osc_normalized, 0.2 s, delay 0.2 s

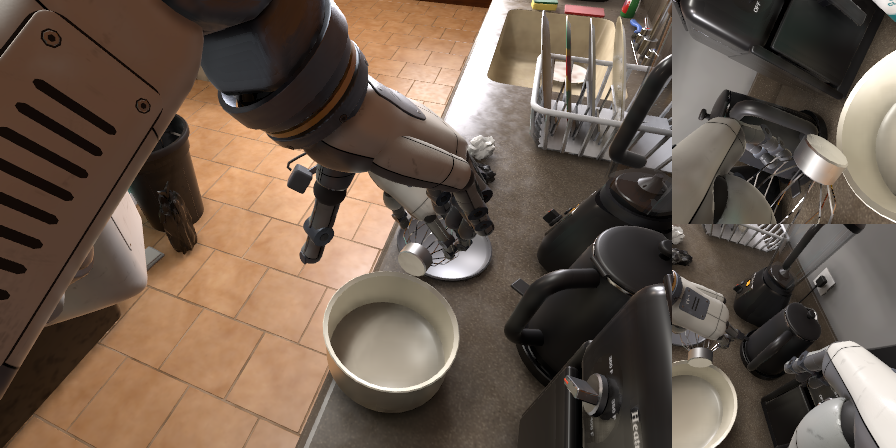R 335 -290 364, 0 0 -100, 100 0 0, 96, tips 15 -12 123, 21 106 124, 4 106 125, -13 107 122, -28 104 102. L 484 -167 172, 37 -3 -93, -33 93 -16, 72, tips 16 -3 125, 24 -88 125, 6 -91 125, -10 -42 57, -22 -41 51. Camera 221 -479 588, 26 65 -71, 92 -38 -2

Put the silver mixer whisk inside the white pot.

[0.000, 0.000, 0.000, 0.000, 0.000, 0.000, -1.00, 0.000, 0.000, 0.000, 0.000, 0.000, 0.000, 0.000, 0.000, 0.000, 0.000, 0.000, 0.000, 0.000, 0.000, 0.000, -0.202, -0.155, -0.009, -0.003, 0.000, -0.211, -0.18, 0.000, 0.000, 0.000, 0.000, 0.000, 0.000, 0.000, 0.000, 0.000, 0.000, 0.000, 0.000, 0.000, 0.000, 0.000]
